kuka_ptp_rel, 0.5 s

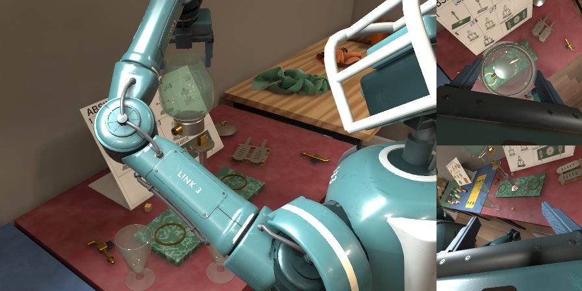R joints -8 66 61 127 -51 87 10, 297 -301 322, 45 76 -46, 65 -63 -42, 110. L joints 118 23 -69 71 -84 104 22, 519 91 425, 37 -23 -90, -53 -85 0, 89. Torso joints 305. Base. Camera -198 539 709, 69 -52 -51, -61 -80 -1

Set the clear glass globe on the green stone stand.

L: PTP_REL {A1 -1.00, A2 -1.02, A3 0.23, A4 4.09, A5 0.58, A6 -1.25, A7 2.61}
L: GRIP(79.6)
